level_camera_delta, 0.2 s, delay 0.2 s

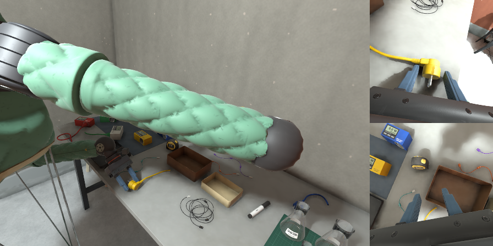R -9 500 881, 5 92 39, 99 0 -14, 46. L -194 655 685, 63 67 -39, -52 0 -85, 54. Base. Camera 674, 3 44 90, 100 -7 0

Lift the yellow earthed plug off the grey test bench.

L500500500501500500446
